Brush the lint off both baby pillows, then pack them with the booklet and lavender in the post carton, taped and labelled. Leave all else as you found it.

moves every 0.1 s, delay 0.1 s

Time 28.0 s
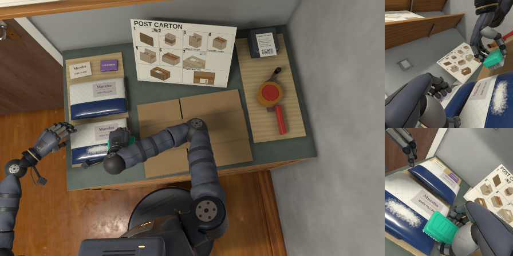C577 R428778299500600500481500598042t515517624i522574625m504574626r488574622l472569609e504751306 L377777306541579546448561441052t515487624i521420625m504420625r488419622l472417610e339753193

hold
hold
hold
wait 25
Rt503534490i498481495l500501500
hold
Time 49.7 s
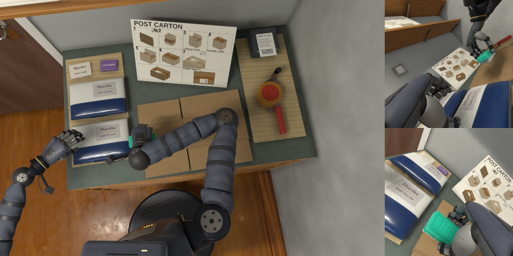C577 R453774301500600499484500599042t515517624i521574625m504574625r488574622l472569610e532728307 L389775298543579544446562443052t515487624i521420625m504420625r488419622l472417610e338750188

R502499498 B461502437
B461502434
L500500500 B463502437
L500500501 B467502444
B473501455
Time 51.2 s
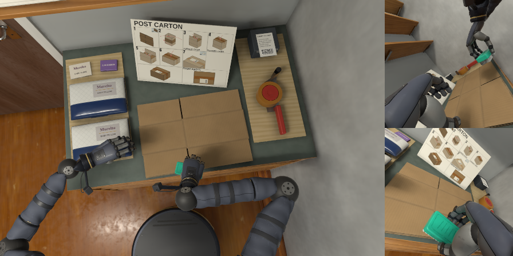C577 R497774272499600500517500598042t515517624i521574625m504574625r488574622l472569610e574728252 L437775291555579528430562465052t515487624i521420625m504420625r488419622l472417610e351750204

hold
hold
hold
hold
hold
R522502505500498500500
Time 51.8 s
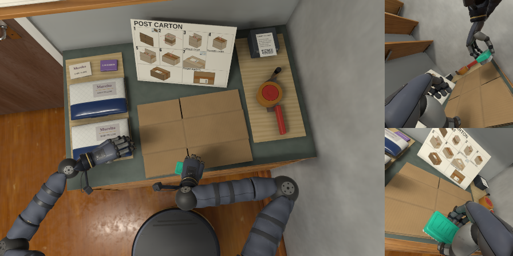C577 R497774272500600500517500598042t515517624i521574625m504574625r488574622l472569610e574728252 L437775291555579528430562465052t515487624i521420625m504420625r488419622l472417610e351750204

R544504510500495500500
R553505511500494500500
R553505511500494500500e549490454
R551505512500494500500e543489452
R550505512500494500500e537490451
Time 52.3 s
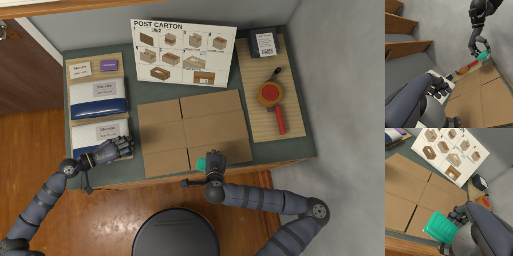C577 R521776278500600500508501600042t516517624i521574625m504574625r488574622l472569610e595726236 L437774291555579528430562465052t515487624i521420625m504420625r488419622l472417610e351750204

R551505512500495500500
R552505512501495500500
R551506512501494500500
R551505512500494500500
R551505512500495500500
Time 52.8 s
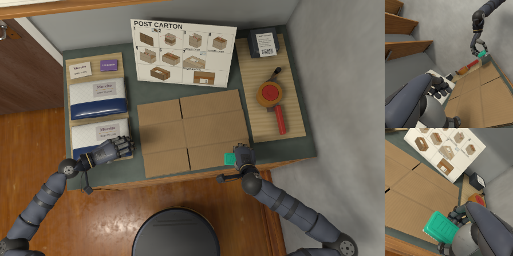C577 R548779285500600500497500600042t516517624i521574625m504574625r488574622l472569610e611721211 L437775291555579528430562465052t515487624i521420625m504420625r488419622l472417610e351750204

R551505512500495500500
R551505512500494500500
R551505512500494500500
R551505512501494500500
R550506512501494499500
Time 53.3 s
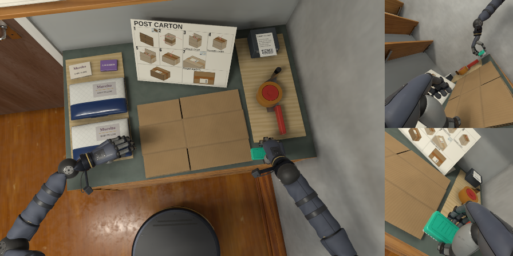C577 R576782291499600499486501599042t516517624i521574625m504574625r488574622l472569610e615718197 L437775291555579528430562465052t515487624i521420625m504420625r488419622l472417610e351750204

R547511510500495499500
R542519509500496500500
R534529507
R526537504
R516534502e498504511
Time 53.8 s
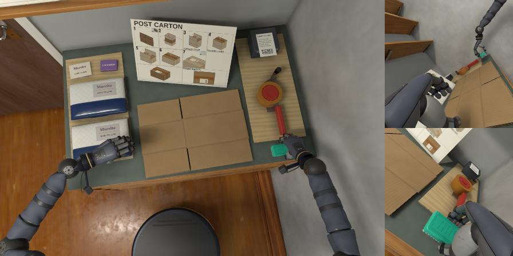C577 R599793296499600500480500598042t516517624i521574625m504574625r488574622l472569610e614720198 L437775291555579528430562465052t515487624i521420625m504420625r488419622l472417610e351750204

R508525500t501526494i500486497m500492498r500496499l500501500
R502512500t500509499i500495500m500497500r500499500l500501500
R500504499t500499500i500501500m500501500r500501500
Rt500498500i500502500m500502500r500503500l500502500
Rt500497500i500503500m500503500r500504500l500504500
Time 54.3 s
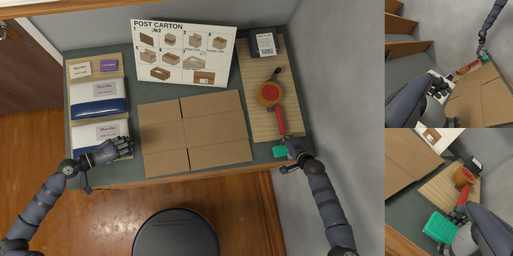C577 R602802297500600501479499598046t516515624i521576626m504575626r488575622l473569609e613721201 L436775291555579528430562465052t515487624i521420625m504420625r488419622l472417610e351750204

Rt500497500i500504500m500504500r500504500l499505500
Rt500490500i500512500m500511500r500511500l498520499
Rt500492500i500510500
Rt499495500i500506500l500515498
Ri500500499m500501500l502502500
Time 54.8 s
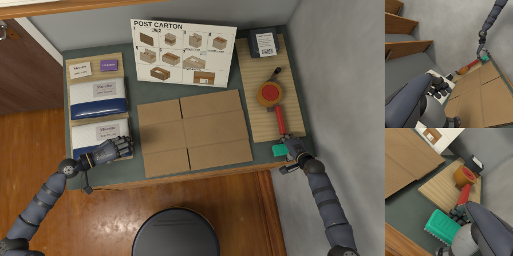C577 R602802297500600500480500598066t516506625i521587626m504587626r488587622l471589609e613721201 L437775291555579528430562465052t515487624i521420625m504420625r488419622l472417610e351750204

Rt500501500i500499500l501499501
Rt500501500
hold
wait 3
R499500501
R498500501
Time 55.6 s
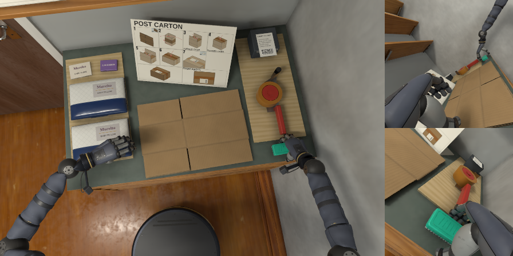C577 R602802297500600500480500598065t515507624i521587626m504587626r488588622l473589609e613721201 L437775291555579528430562465052t515487624i521420625m504420625r488419622l472417610e351750204

hold
hold
hold
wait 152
R500488500 L512501495498497503500t501498500i500501500r500503500l500503500
R500476501 L523502491496493505500t501491499i500505500m500502500
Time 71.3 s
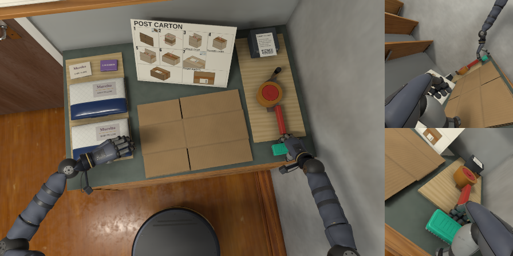C577 R602802297500600500480500598065t515507625i521587626m504587626r488588622l473589609e613721201 L437775291555579528430561464052t515487624i521420625m504420625r488419622l472417610e351750204

R500471500 L528500489495492506500t500497500i500502500m500501500
R499475500500499500500t500507500i500494500m500492500r500493500l500494500 L526500489495493505500i500501500m500502500e497469519
R496482502t500502500i500500499m500499500r500494500 L522500490496494504500
R494487503500498500500t500512499i500495499m500497499r500494500l500495500 L519501491497495504500
R492488504t500504500i500496500m500494500r500496500l500498500 L519501491497495504500
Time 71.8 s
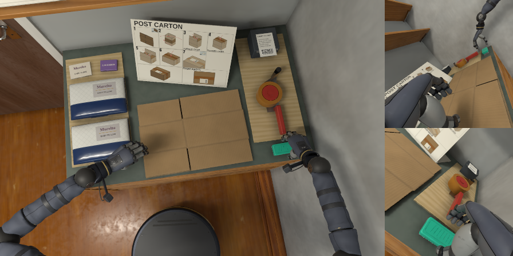C577 R601789298500600500479500598058t515510625i521584625m504583626r488582622l473583609e614719198 L451776285543586527429551450046t515483624i521422625m504422625r488421622l472420610e350738212

R493488502500498500500t500504500i500494501m500495500r500495500l500496500 L519501492497494504500
R489490503500497500500t500502500i500495500m500495500 L523502492496493504500e517529509
R476493508499494500500t500509499i500495499 L535503487494490507500e530538519
R462497513500491500500t500499500i500498500l499500500 L545503484492487509500
R455501515500489500500t500499500l499500500 L549502484493486509500
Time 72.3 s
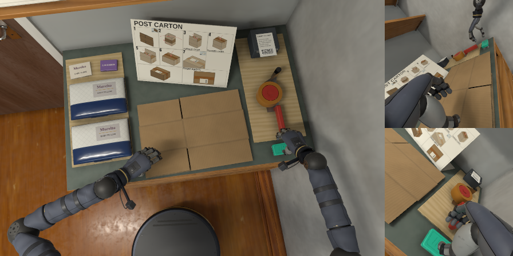C577 R592784301500600500471500596041t515520624i521576625m504577625r488577622l473579609e614719201 L465777279530592524433538436046t515484624i521422625m504422625r488422622l472420610e359750218

R453503515500488500500 L549503485495486508500
R453503515500488500500l500499500 L547506487498486505500
R453503515500488500500e488504530 L546508491502487502500e560523518
R452503515500488500500e486503531 L545510495507488499500e555522509
R452503516500488500500e484504530 L544511499510488497500e552523499
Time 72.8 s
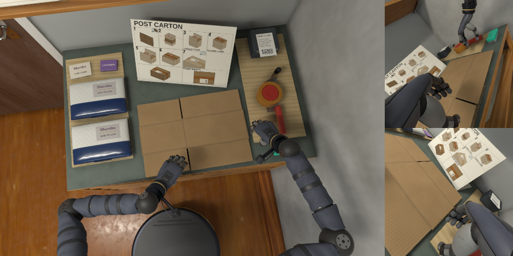C577 R566786309500600500450500587044t515517624i521576626m504577625r488577622l472579609e609722215 L491780273516595526449531420046t515484624i521422625m504422625r488422622l472420610e390767233

R453503515500489500500 L543512501513488495500e549523493
R453503515500489501500 L544513501514489494500e547521489
R453503515500488501500 L544514501515489494500e547518487
R452503515501488500500 L544513502515489494500e548511490
R452503515501488500500 L543514503515489494500e549505492
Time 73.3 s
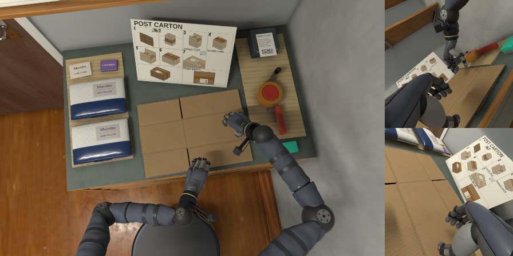C577 R540788317500600499432500573044t515517624i521576626m504577625r488577622l472579609e598725232 L515787274516584552472554421046t515484624i521422625m504422625r488422622l472420610e418778230

R459502513500490500500 L538512502513490495500e544502491
R477501507500494500500 L521506501508495497500
L506501500
hold
R500500499
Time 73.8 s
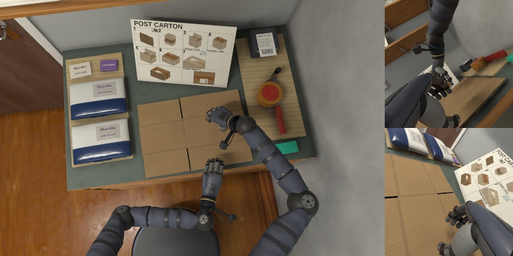C577 R526788322500600500424500565044t515517624i521576626m504577625r488577622l472579609e588727242 L528790276514574566484567428046t515484624i521422625m504422625r488422622l472420610e435779226

hold
hold
L498501500
R500500500 L498501501
hold
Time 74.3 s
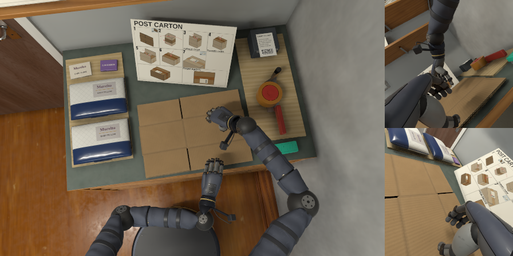C577 R526789322500600500424500565044t515517624i521576626m504577625r488577622l472579609e588727242 L527790276515574565483567428046t515484624i521422625m504422625r488422622l472420610e435779226

R500500500
hold
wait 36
Re500507498
Re499516497
Re498521496
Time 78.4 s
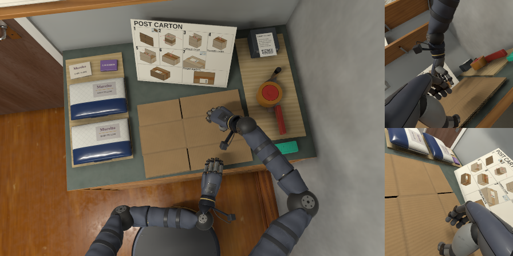C577 R526788322500600500424500565044t515517624i521576626m504577625r488577622l472579609e588729242 L527790276515574565483567428046t515484624i521422625m504422625r488422622l472420610e435779227

Re497522496
Re496522496
Re494524496
Re493524496
Re492523496
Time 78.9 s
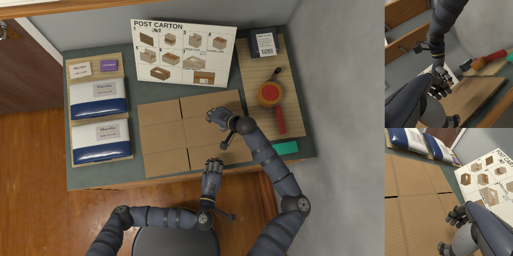C577 R526789322500600500424500565044t515517624i521576626m504577625r488577622l472579609e586741240 L527791276515574565483567428046t515484624i521422625m504422625r488422622l472420610e435779227

Re489523497
Re488522497
Re487522497
Re484523497
Re482523498
